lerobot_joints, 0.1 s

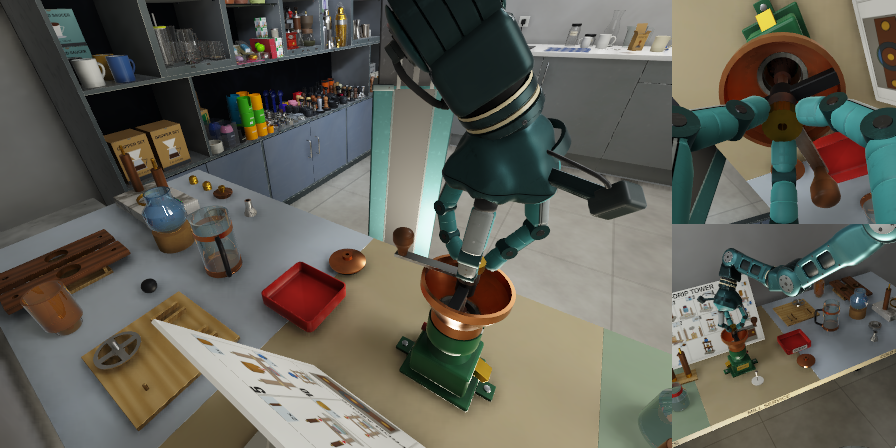R joints 4 42 52 40 -100 84, 591 36 214, 0 0 -100, 12 -99 0, 22, tips 0 -20 151, 16 9 150, -17 10 150. Torso joints 836. Base. Camera 873 -66 447, -81 -15 -56, -16 99 -3
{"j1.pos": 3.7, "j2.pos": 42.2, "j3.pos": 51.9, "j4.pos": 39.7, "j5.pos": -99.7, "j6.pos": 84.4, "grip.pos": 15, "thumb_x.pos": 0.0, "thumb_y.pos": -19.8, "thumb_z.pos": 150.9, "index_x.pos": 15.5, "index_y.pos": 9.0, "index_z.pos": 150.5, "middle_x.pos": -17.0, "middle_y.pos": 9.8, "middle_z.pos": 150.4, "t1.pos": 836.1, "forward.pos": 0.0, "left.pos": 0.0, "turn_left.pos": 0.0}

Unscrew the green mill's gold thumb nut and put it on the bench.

{"j1.pos": 3.0, "j2.pos": 48.1, "j3.pos": 40.2, "j4.pos": 36.5, "j5.pos": -105.1, "j6.pos": 67.8, "grip.pos": 5, "thumb_x.pos": 0.0, "thumb_y.pos": -5.5, "thumb_z.pos": 143.9, "index_x.pos": -3.7, "index_y.pos": -2.4, "index_z.pos": 138.7, "middle_x.pos": 2.3, "middle_y.pos": -1.0, "middle_z.pos": 139.5, "t1.pos": 836.0, "forward.pos": 0.2, "left.pos": 0.0, "turn_left.pos": 0.0}
